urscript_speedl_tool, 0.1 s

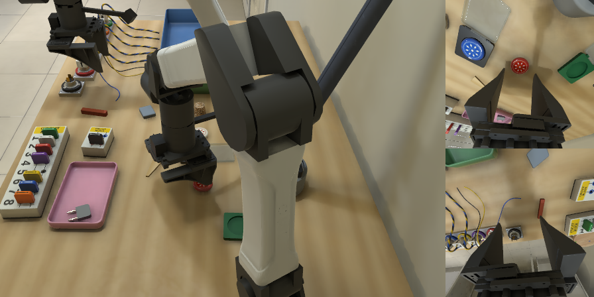R -278 482 846, 3 100 1, 4 1 -100, 75. L -28 557 551, 0 100 0, 44 0 -90, 56. Camera 600, 1 67 74, 100 -2 0

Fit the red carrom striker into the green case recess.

speedl(in_tool([0.000, 0.000, 0.000, 0.00, 0.00, 0.00]), a=5) # right
rq_move(0) # right
speedl(in_tool([-0.001, -0.007, 0.020, 0.00, 0.00, 0.00]), a=5) # left
rq_move(73) # left
